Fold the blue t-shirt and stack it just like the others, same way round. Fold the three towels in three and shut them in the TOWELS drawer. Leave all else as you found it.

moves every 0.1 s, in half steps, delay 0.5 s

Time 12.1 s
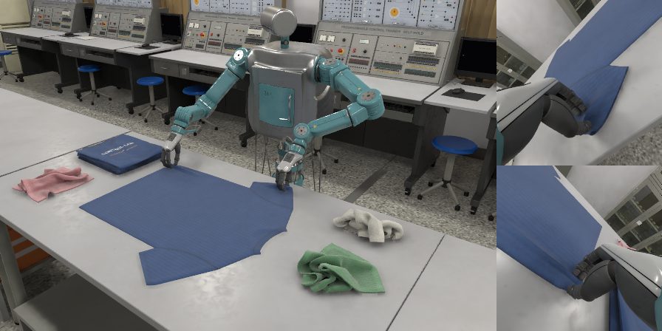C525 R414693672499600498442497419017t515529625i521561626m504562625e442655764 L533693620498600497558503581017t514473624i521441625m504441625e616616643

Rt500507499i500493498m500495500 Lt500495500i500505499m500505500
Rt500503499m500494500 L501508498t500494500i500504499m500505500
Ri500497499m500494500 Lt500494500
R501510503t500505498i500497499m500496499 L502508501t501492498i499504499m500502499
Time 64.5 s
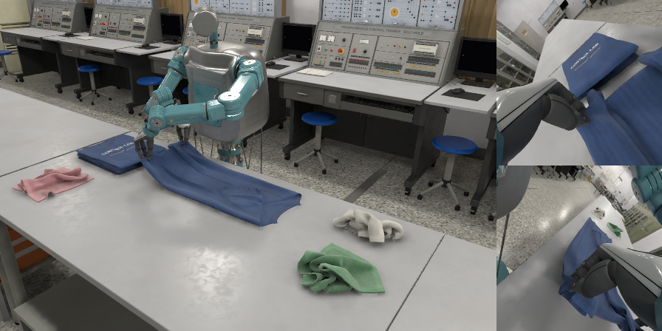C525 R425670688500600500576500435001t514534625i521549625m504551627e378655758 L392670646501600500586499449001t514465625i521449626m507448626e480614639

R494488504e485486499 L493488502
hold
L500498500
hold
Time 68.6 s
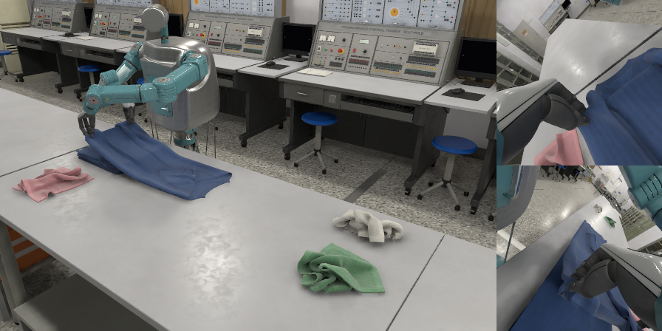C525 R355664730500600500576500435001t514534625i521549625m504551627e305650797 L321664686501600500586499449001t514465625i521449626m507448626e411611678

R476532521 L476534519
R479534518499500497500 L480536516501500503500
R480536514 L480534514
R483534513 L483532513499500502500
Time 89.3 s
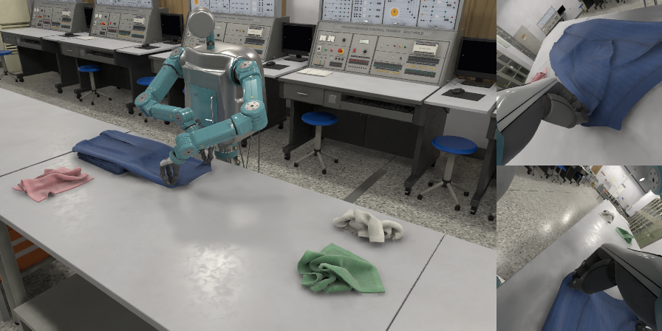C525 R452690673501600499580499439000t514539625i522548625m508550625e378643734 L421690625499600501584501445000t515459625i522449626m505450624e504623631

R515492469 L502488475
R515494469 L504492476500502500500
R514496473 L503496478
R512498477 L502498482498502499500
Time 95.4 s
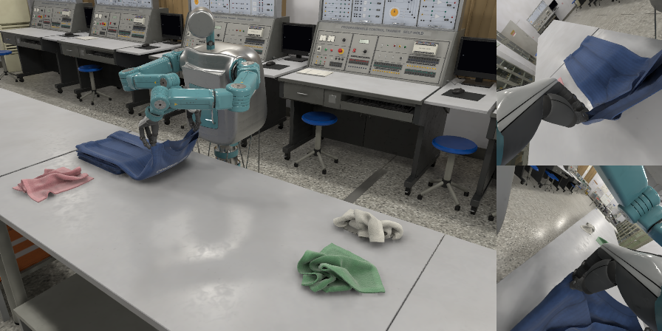C525 R439648673508599494579490439000t514539625i522548625m508550625e358612735 L403648627506600496581492442000t515458625i522449626m504449625e485603629

R475476517 L475474517
R478478516501500498500 L478478516
R486488510 L487486508498500499500
R495496502
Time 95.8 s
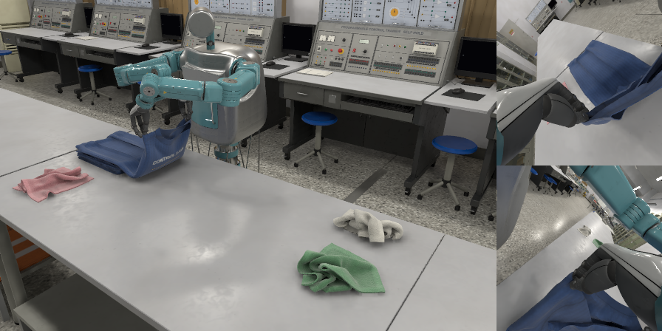C525 R431640679510599492579487440000t514539625i521548625m508550625e352609743 L395640633508600495581491442000t515458625i522449626m504449625e477599630

hold
hold
hold
hold
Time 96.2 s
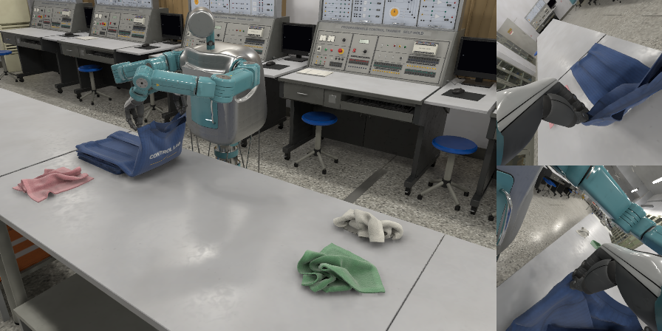C525 R426635683511599491578486439000t514539625i521548625m508550625e349608747 L390635636509599494581490442000t515458625i522449626m504449625e473597632

hold
hold
hold
hold
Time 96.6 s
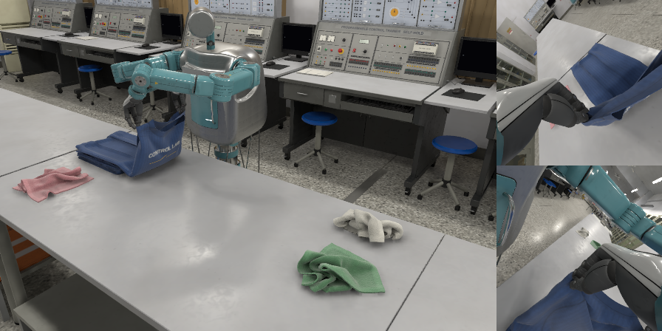C525 R426635683511599491578486440000t514539625i521548625m508550625e349608747 L390635636509599494581489442000t515458625i522449626m504449625e473597632

hold
hold
hold
hold
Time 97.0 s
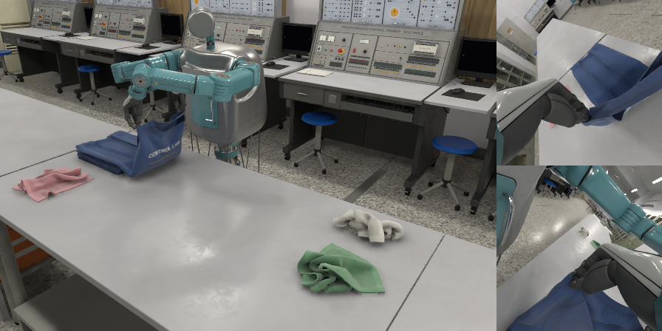C525 R426635683511599491578486440000t514539625i521548625m508550625e349608747 L390635636509599494581489442000t515458625i522449626m504449625e473597632

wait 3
B500498500
B501490500
B503479500
B506467500
R495500502498500499500 B507457500
R497500501 B508449500
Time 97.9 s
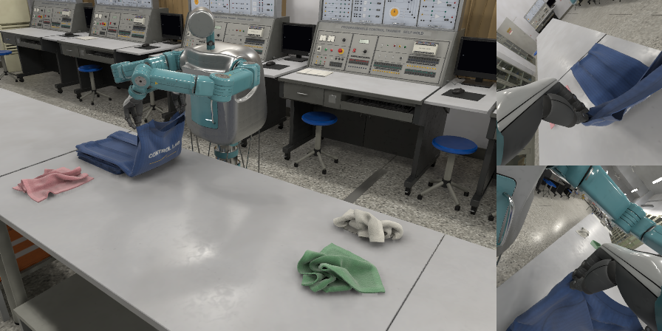C525 R425635683511599492578486440000t514539625i521548625m508550625e349608747 L390635636509599494581489442000t515458625i522449626m504449625e472597632

B509443500
B510439501
L497500501 B510439501
B509441500
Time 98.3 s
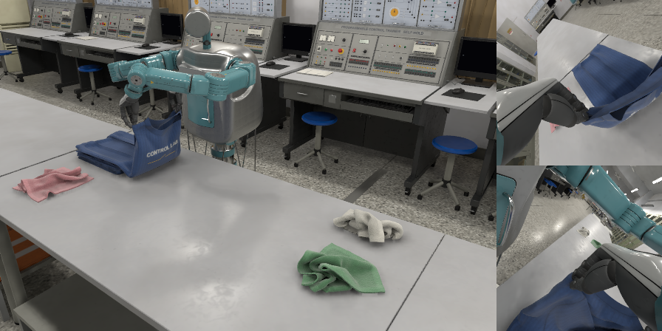C525 R417635689511599491578486440000t514539625i521548625m508550625e338608755 L381635643509599494581489442000t515458625i522449626m504449625e461597640

B508445500
B507451500
B506459500
B505469500
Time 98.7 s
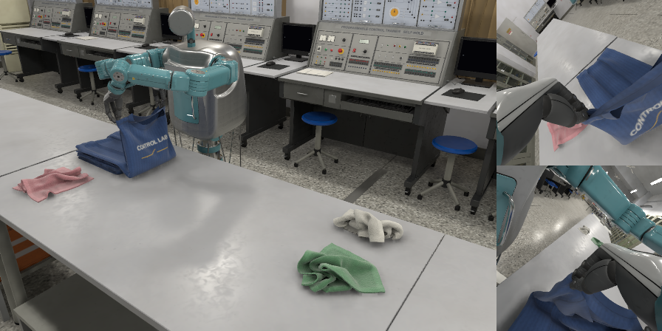C525 R392635706511599491579486440000t514539625i521548625m508550625e316608770 L357635660509599494581489443000t515458625i522449626m504449625e440597656

B503481500
hold
hold
hold
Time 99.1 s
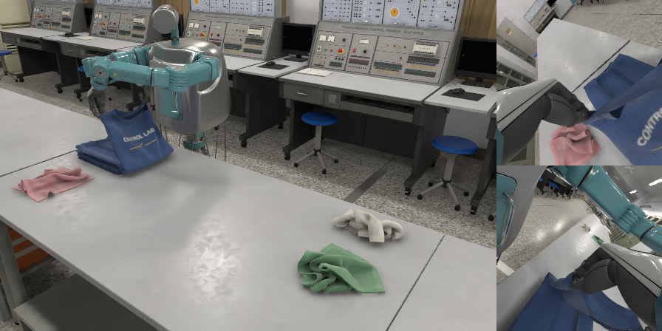C525 R376635719511599491579485440000t514539625i521548625m508550625e297608784 L340635672509599493581489443000t515458625i522449626m504449625e421597669

hold
hold
hold
hold
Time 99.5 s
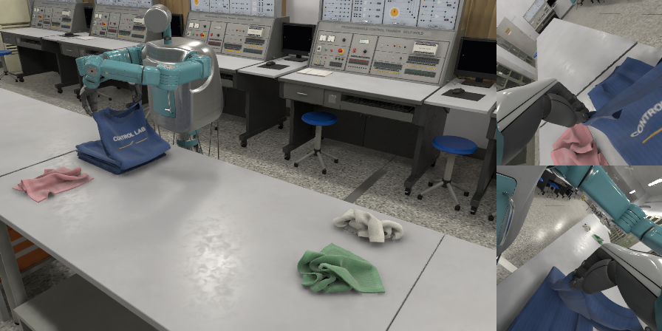C525 R370635722511599491579486440000t514539625i521548625m508550625e293608787 L335635676509599494581489443000t515458625i522449626m504449625e417597672

hold
hold
hold
hold
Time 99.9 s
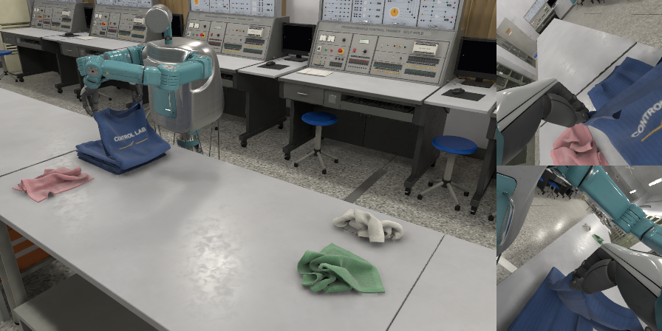C525 R370635722511599491579486440000t514539625i521548625m508550625e293608787 L335635676509599494581489443000t515458625i522449626m504449625e417597672

hold
hold
hold
R492508506499500497500 L494508504
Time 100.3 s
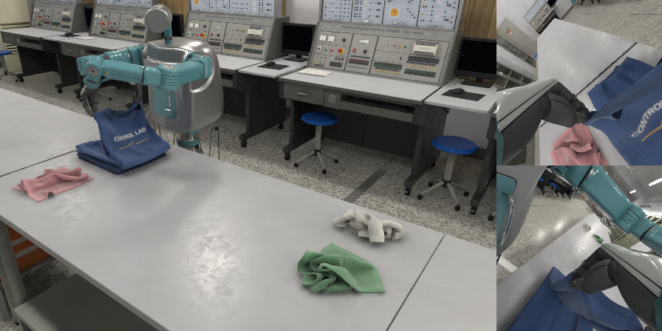C525 R370635722511599491579486440000t514539625i521548625m508550625e293608787 L335635676509599494581489443000t515458625i522449626m504449625e417597672

R486516510497500497500 L486516510499500497500
R478522514498500495500 L480522514497500497500
R478524516496500494500 L478524514497500497500
R475526517496500494500 L478528514497500497500
R473530518496500494500 L475530519497500497500
R469536521494500492500 L469536521498500495500
R467542522493500489500 L467540522498500495500
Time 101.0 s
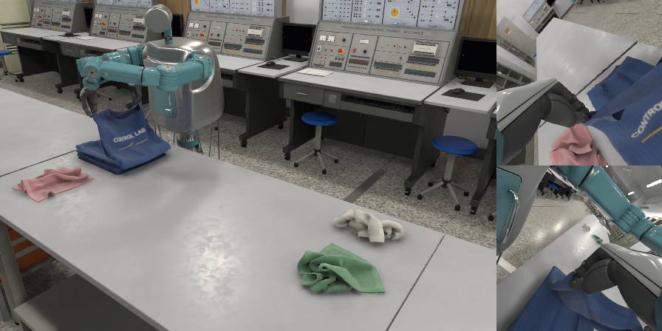C525 R368638724513599489578483440000t514539625i521548625m508550625e291611791 L332638678510599493581488442000t515458625i522449626m504449625e415598673

R464546526493498489500 L466546524496500494500
R461550527491500489500 L466550526494500494500
R461554527491500489500 L463552527494500494500
R461554527491500489500 L461552527494500494500
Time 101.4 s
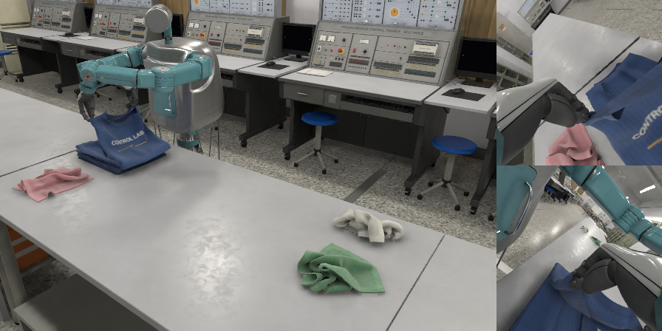C525 R362644728518597486577477441000t514539625i521548625m508550625e288618801 L327644681513599491580484443000t515458625i522449626m504449625e409600675

R462552525491500489500 L464554524496500494500
R464550526491500489500 L465550522496500494500e454514541
R469548523491500489500 L469546521496500494500e456512542
R472542520493500491500 L472540520495500496500
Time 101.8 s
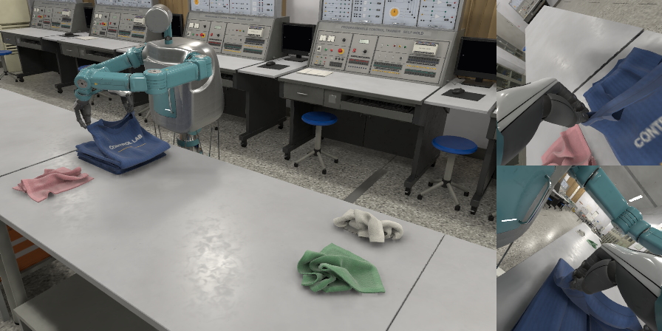C525 R355655733527594480575467443000t514539625i521548625m508549625e287627816 L320654687518598487580478443000t515458625i522449626m504449625e399604681

R475536517494500492500 L478534516497500497500
R481530512496500494500 L482528511497500497500
R485526512496500494500 L486524510
R489522509 L489522509498500499500
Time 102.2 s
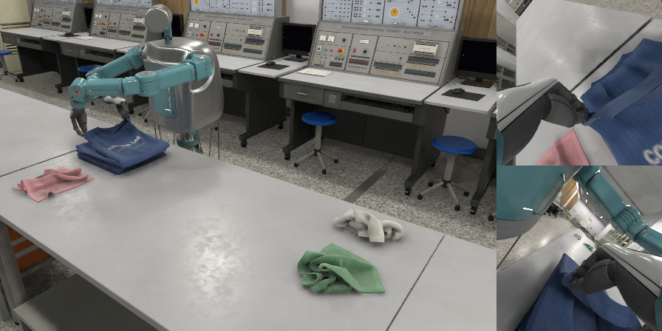C525 R347665738535590474571456445000t514539625i521548625m508549625e289634829 L313665691523596484578473444000t515458625i522449626m504449625e389607690

R489518507497500497500 L490518505498500499500
R490514505497500497500 L492514506499500497500
R494512504497500497500 L494510504
R495510502499500497500 L494508504498500499500
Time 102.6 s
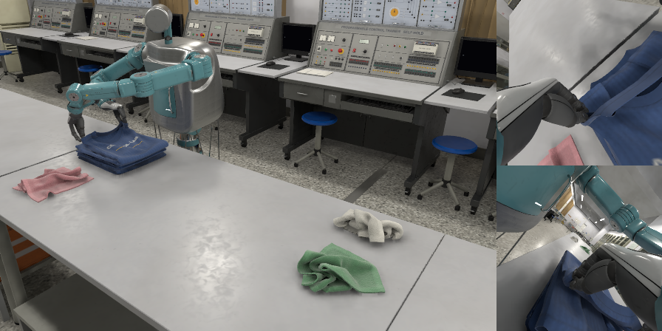C525 R343672742540587470569450447000t514539625i521548625m508549625e291638835 L308672694525595482578469445000t515458625i522449626m504449625e383610697

hold
L497502501
R499500502
hold
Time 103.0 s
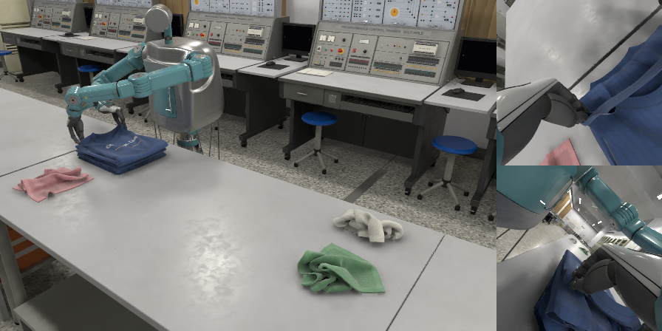C525 R341675743542585468568448448000t514538625i521548625m508549625e293640838 L307675695526595482577468445000t515458625i522449626m504449625e380612702

hold
hold
L501500498
hold
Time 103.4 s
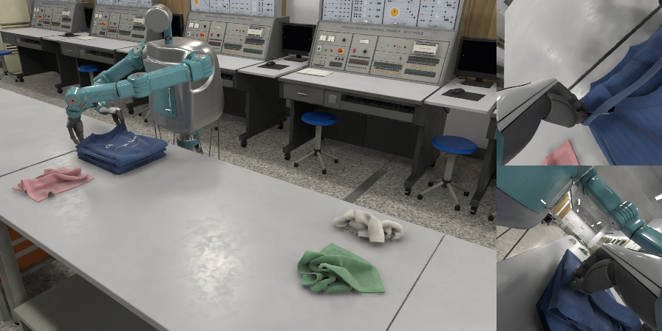C525 R341676743542585468568447448000t514538625i521548625m508549625e293641838 L307676696526595481577468445000t515458625i522449626m504449625e379612703

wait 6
R497500501 L497500501502500501500
R494498504501500503500 L494498504503500503500
R489498507502500505500e490484503 L490498509504500506500
R486496510504500506500 L486498510506500508500
R486496510504500506500 L486498510506500508500
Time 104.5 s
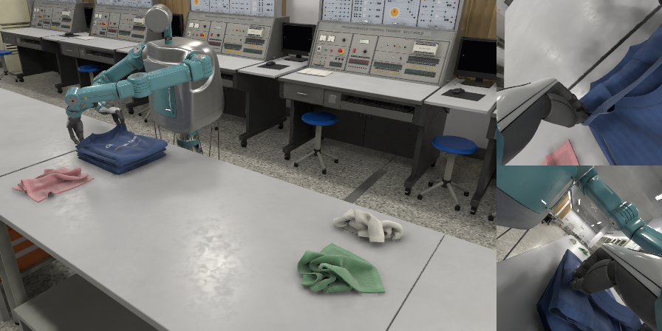C525 R341676743542585468568447448000t514538625i521548625m508549625e293641838 L307676695526595481577468445000t515458625i522448626m504449625e380612703

R486496510504500506500 L486498510506500508500
R489498509 L489498509506500506500
R492498506501500503500 L492498506504500506500
R495498502501498503500 L494500504
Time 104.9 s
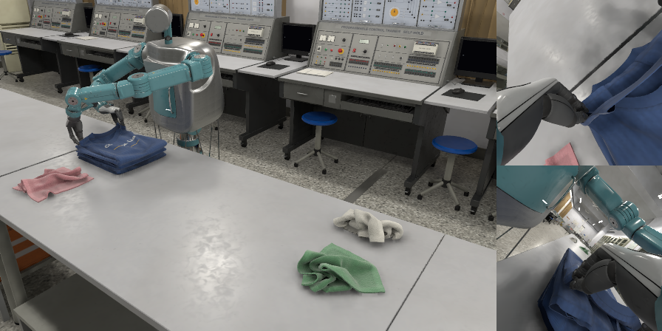C525 R339675744539587470569451447000t514539625i521548625m508549625e292638839 L304675697522596485579473444000t515458625i522449626m504449625e379613703

hold
hold
hold
R499500502t506536482i497480489m497489494 Lt504467482i496525487
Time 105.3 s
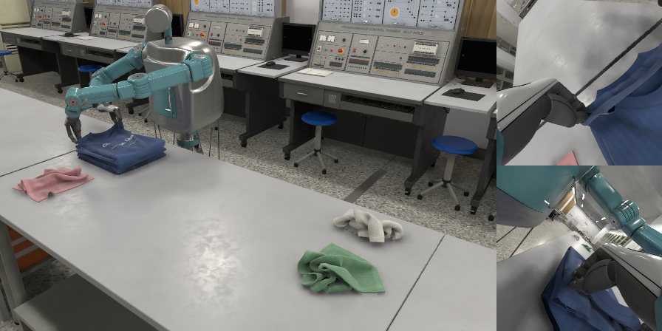C525 R336675746537589472570453446000t514539625i521548625m508549625e291636840 L302675699518598488580479443000t515458625i522449626m504449625e380613703

R499500502501502503500t504521490i499493496m497498497 Lt502482491i498512494m500500498
R497500501503502503500t502497498i500512500m497512500 L497498501502500501500t500506498i499492499m500487500
R497500503503500503500t501483500i500521501m497519501 Lt500520500i499481500m500479501
R497500503503500503500t502480500i499521501m498517501 L496500501501500503500t501523501i499481500m500481501
R497498503503500503500i499517500m499515501 L496500501501498503500i499484499
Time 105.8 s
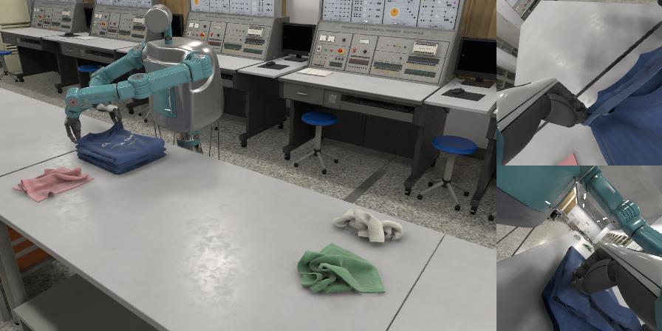C525 R336675746536589472571454447000t514539625i521548625m508549625e291636840 L302675699517598488580479443000t515458625i522449626m504449625e379613703

R497498503503500503500t500494500i500508500m499507500 L497500503501498503500t500507500i500494499m500497500
R494500504504500506500i500503500 L496500505501500503500t500501500i500498500
R494500504506500508500 L494500504502500505500
R494500504507502509500i500499500 L492500504504500506500
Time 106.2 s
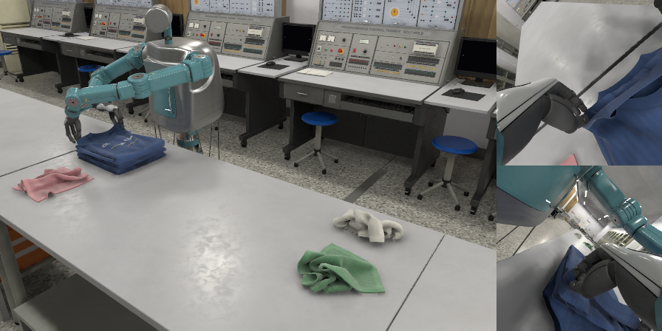C525 R335675747534590474572457445029t515524624i521568626m505567625e290635840 L301675699516598489580481443031t515476624i521431626m504429625e379613704

R492498506507500509500 L492500504504500506500
R489498507509500511500 L491500507504500506500
R489500509511500512500 L489500509506500508500
R486500510511500512500 L486500510507500509500
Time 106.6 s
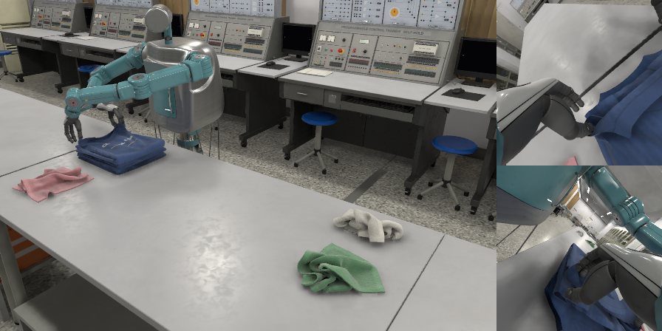C525 R334675748529593477574463444037t515521624i521573626m504573625e289633840 L300675700513599491581484443037t515479624i521427625m504428625e380614703

R483500511510500514500 L482500511507500511500
R480500514510500514500 L480500514507500511500
R480500514512500515500 L478500516509500511500
R478500514512500515500 L478500516509500511500
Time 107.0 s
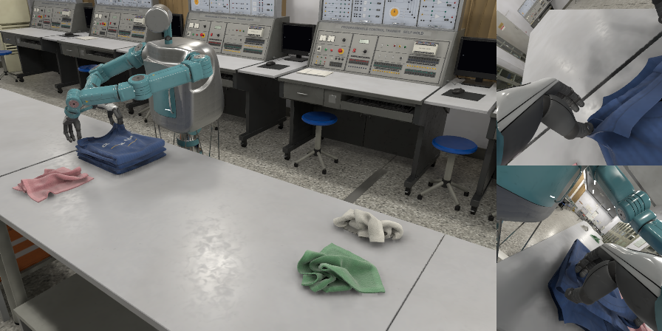C525 R332675749523596483576472441036t515521624i521572625m504573625e288630839 L298675702509599494581489443037t516479624i521427626m504428625e380615703

R478500514510500514500 L478500514507500511500
R478500516510500514500 L480500514507500511500
R480500514511500512500 L483500513505500510500
R485498512507500509500 L486498510506500508500
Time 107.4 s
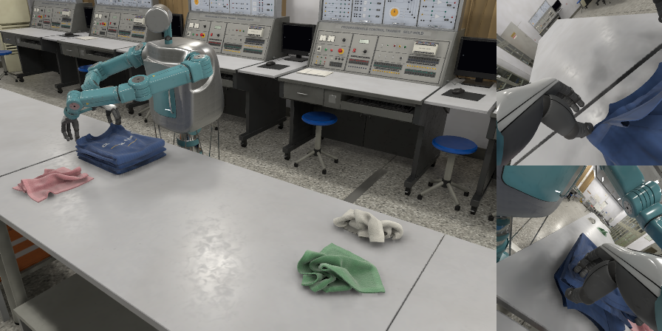C525 R328675753513599491578484440036t515521624i521572625m504573625e287627839 L293675705501600500582499443037t516479624i521427626m504428625e379616706

R489490509504500506500 L489490507506500508500
R489484509 L490482509504500506500
R492476506e496480507 L496476507503500503500
R492472506 L496470507503500503500
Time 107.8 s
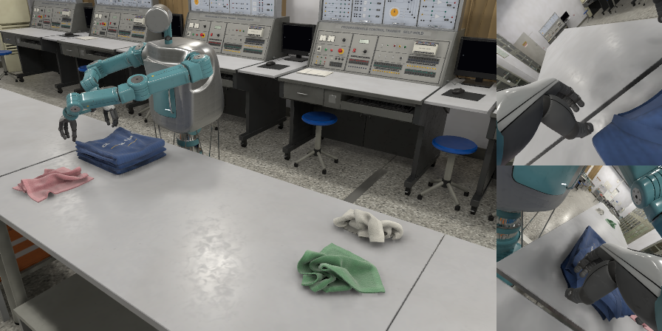C525 R322675756502600499579498439036t515521624i521572625m504573625e286624839 L289675708493600505581509443037t516479624i521427626m504428625e377617710

R494470504 L498470506502500505500
R495470502 L498470506e517490470
R497470503 L501472504501500503500e512484472
R497472503 L501474504501500503500e509486480
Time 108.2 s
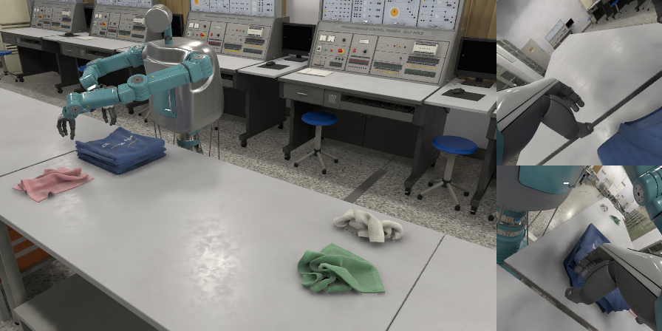C525 R320671758500600500579500439036t515521624i521572625m504573625e285622840 L287670710489599508581514443037t516479624i521427626m504428625e377617709

R497482501 L501484503e506492489
L502494501502500501500
L500500500
hold
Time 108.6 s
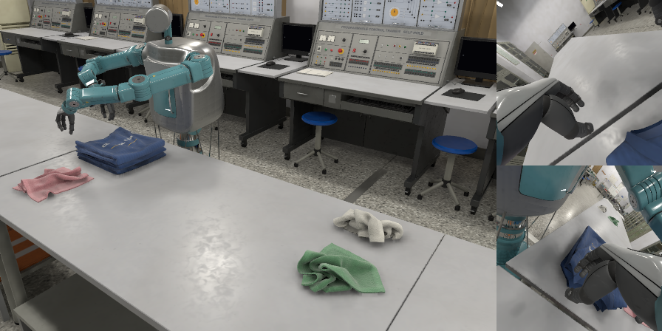C525 R319664759500600500579500439036t515521624i521572625m504573625e284619841 L286664711487599509581516443037t516479624i521427626m504428625e380615703

hold
hold
hold
hold
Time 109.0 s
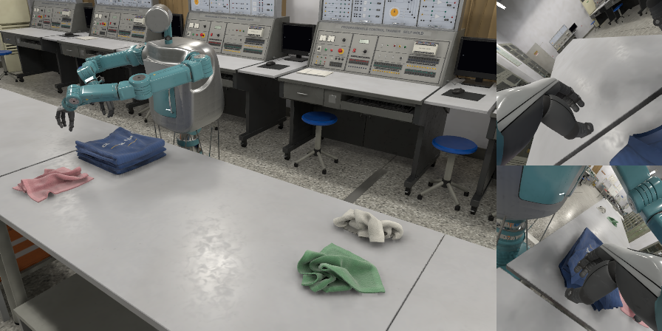C525 R319663759500600500579500439036t515521624i521572625m504573625e284618841 L287663711486598510581517444037t516479624i521427626m504428625e381614702

R501500498
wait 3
B502501505
B508502519
B516503536
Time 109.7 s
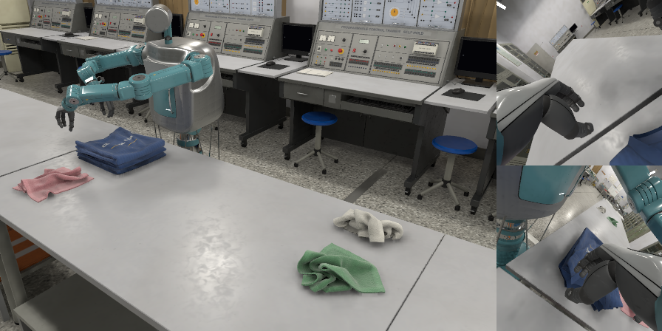C525 R319663759500600500579500439036t515521624i521572625m504573625e284618840 L287663711486598510581517443037t516479624i521427626m504428625e381614702

B520504546
B519504545
B514503533
B506501515
hold
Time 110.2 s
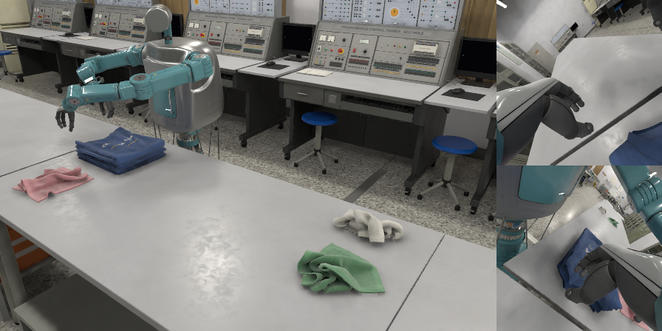C525 R320663751500600500582500443036t515521624i521572625m504573625e280618830 L290663702485599509584517448036t516479624i521427626m504428625e384614697

hold
hold
hold
hold
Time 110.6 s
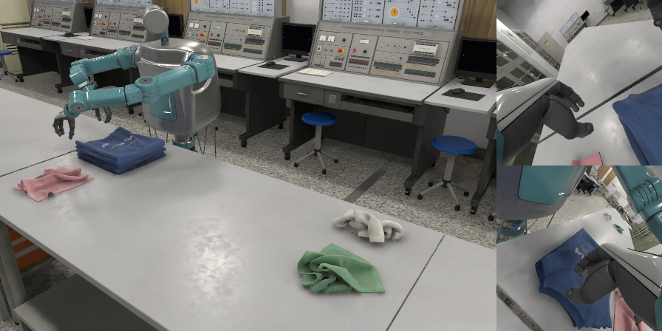C525 R321663735500600501588500452036t515521624i521572625m504573625e274618811 L297663683484598508589518457036t516479624i521427626m504428625e391614689

hold
R496496494500504500500t500497500i500503500m500503500 L506496496500496500500t500502500i500498500m500497500
R492492487500510500500 L513492494499492497500t500503500
R489488482500512500500 L520488492499488497500i500498500
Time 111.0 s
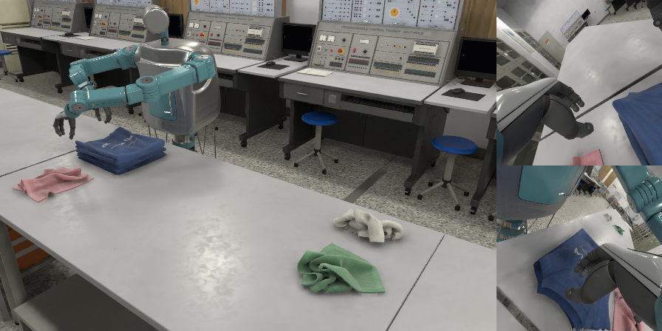C525 R321663736500600500588500452036t515521624i521572625m504573625e274618812 L297663685485598508588517457036t516479624i521427626m504428625e391614690

R488486481500514500500 L520486492501488498500
R484486480500516500500 L523488489501486496500
R483484475500518500500 L525486488499484496500
R481482470500520500500 L528482486499482496500
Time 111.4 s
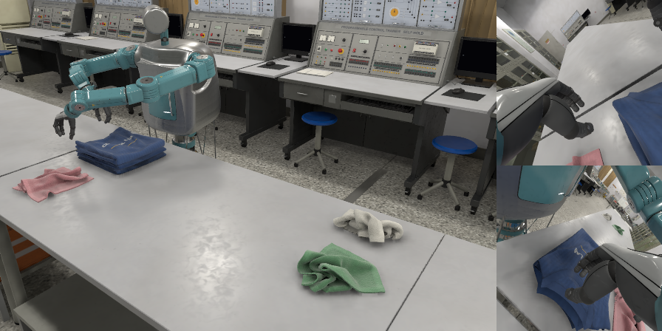C525 R320662735500600500586500449040t515519624i521574626m504575625e274618811 L298662684485599507590516459039t515480624i521426626m504426625e394613687

R479480468499524502500 L533482484499480496500
R476480464500526500500 L536482481498476495500
R474480459500528500500 L539482480498474493500e541458474
R473484457500532500500 L540482476500472494500e539456478
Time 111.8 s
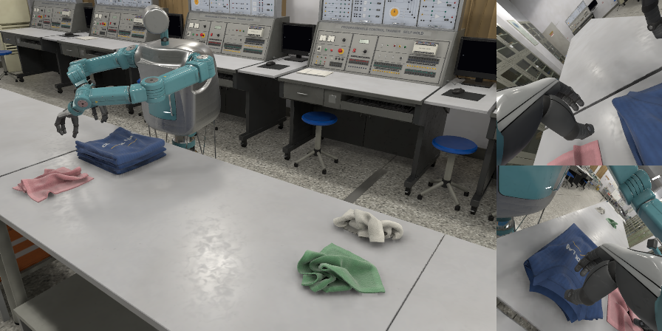C525 R318660731501600500581500441042t515518624i521575626m504576625e274617810 L302660682487599506593514467042t515482624i521425626m504425625e401611680

R471488454499534502500 L541484472500468494500
R470492452499534502500 L544490471500466494500
R470496447498536499500 L545494469500466494500
R470498447498538499500 L545496467500466494500
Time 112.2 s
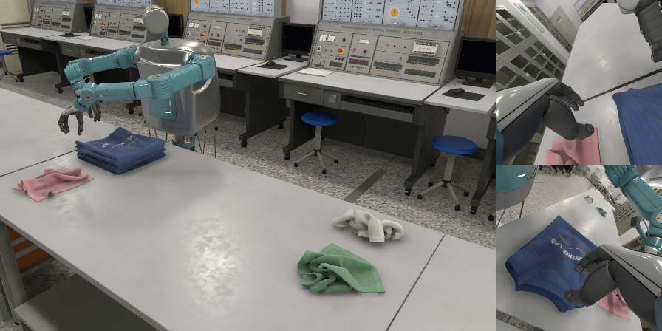C525 R313655724501600500569500427042t515518624i521575626m504576625e274615806 L309656678489599502598511483042t515482624i521425626m504425625e410604674

R472498446499536502500 L543498466501466496500
R476498447499536502500 L541500466501468496500e530480491
R478500448500534500500e507494462 L538500462501468496500e525482494
R479502450500532500500e509492463 L536500464501470496500e522486493
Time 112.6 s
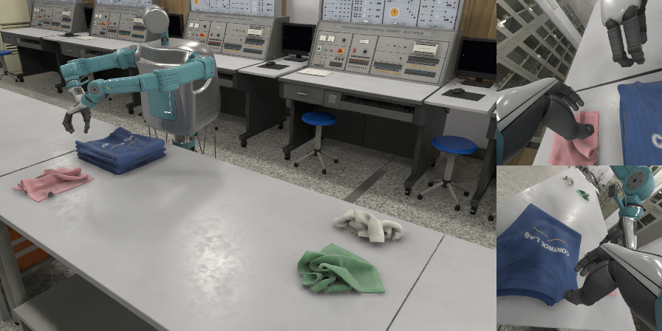C525 R307653714500600500549500413042t515518624i521575626m504576625e274615801 L319653672493600500600507506042t515482624i521425626m504425625e418596670

R482500454499530502500 L532500469501472498500
R487500457499528502500 L529500470501474498500
R487498459497526501500 L525500471501478498500
R488500466498522499500 L522500474501480498500
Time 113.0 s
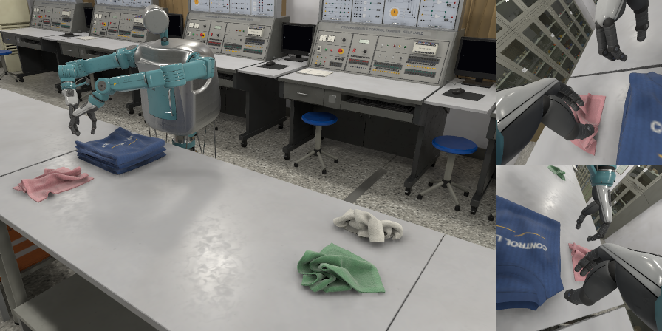C525 R301653702500600500524500403042t515518624i521575626m504576625e276614793 L328653665497600499595504530042t515482624i521425626m504425625e425592668

R489502471500518500500 L518500479501482498500
R492500474500516500500 L515500480501484498500
R493500477499514502500 L515500482501486498500
R495500479499512502500 L512500483501488498500
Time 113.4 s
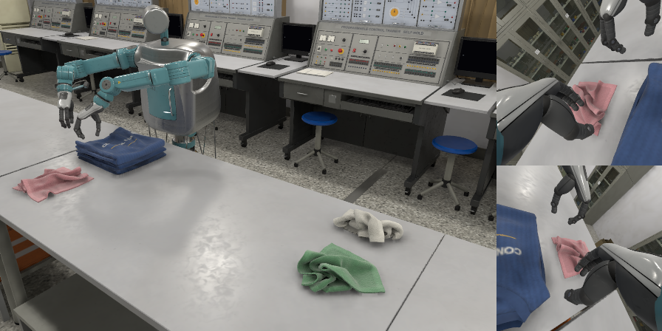C525 R297653691500600500500500400042t515518624i521575626m504576625e278614785 L335653657498600499587502550042t515482624i521425626m504425625e429591667

R496500482500510500500 L508500488501492498500
R497500490500508500500 L506500494500494500500
L503500497
R500500500
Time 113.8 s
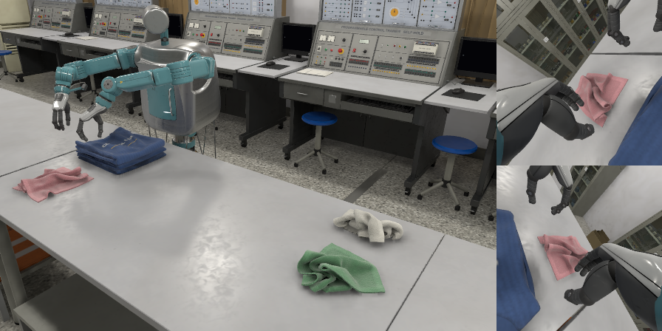C525 R295653686500600500487500401042t515518624i521575626m504576625e280614780 L339653652499600500580500560042t515482624i521425626m504425625e431591667

hold
hold
hold
L499500502
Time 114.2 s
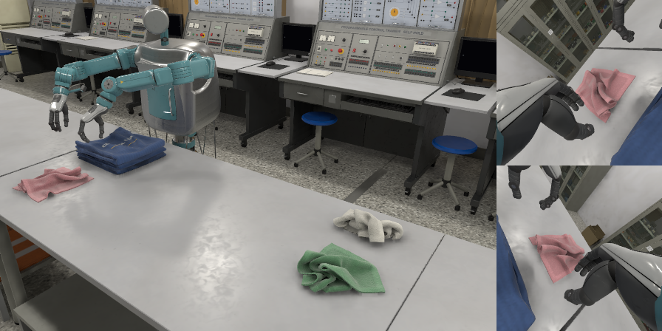C525 R294653683500600500482500402042t515518624i521575626m504576625e281614777 L340653651500600500577500564042t515482624i521425626m504425625e432591666

hold
L499500502
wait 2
R498506493500496500500t500504500i500497500m500497500 L499508496500508500500t500497500i500503500m500503500
R496512488500494500500t500505500i500495500m500495500 L501516490500516500500t500494500i500506500m500505500
R495516484500492500500t500505500i500495500 L505520485500520500500m500505500
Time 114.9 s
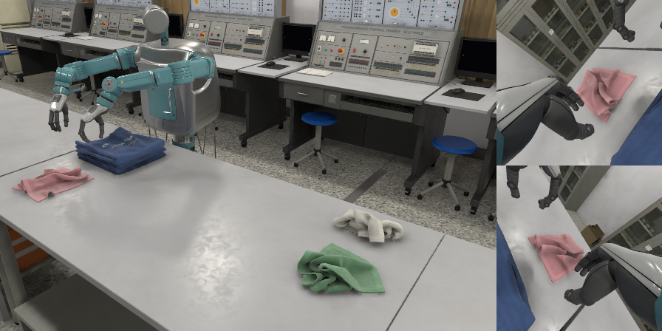C525 R294653683500600500482500402042t515518624i521575626m504576625e281614777 L340653651500600500577500564042t515482624i521425626m504425625e431591666

R496516482498492499500t500504500i500498500m500499500 L505520485500522500500t500495500i500505500m500505500e511508498
R496518482498490499500t501510498i500494499m500498499 L505522487499524502500m500501500
R496520482498490499500t500502500i500498500m500499500 L505524487497526501500t500491498i500507498m500503499
R495524479498488499500t500498500i500501500 L505530487500530500500t500499500i500502500m500501500
R498526476498486499500t499495501i500502501 L505534485500532500500i500499500
